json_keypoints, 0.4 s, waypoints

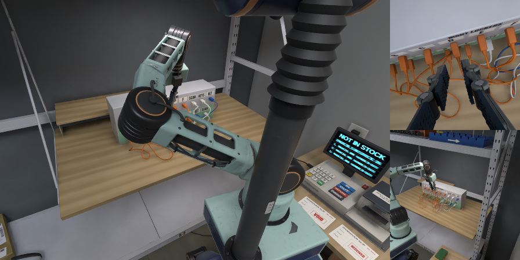R 503 181 183, 32 9 -94, 22 -98 -1, 23. Camera -280 349 583, 78 -29 -56, -33 -94 4
{"arm": {"points": [463.8, 170.9, 296.1, 498.1, 202.2, 183.3, 507.5, 160.2, 182.7]}}

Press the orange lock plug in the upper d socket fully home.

{"arm": {"points": [466.3, 169.2, 292.6, 502.1, 200.3, 180.2, 511.5, 158.3, 179.8]}}
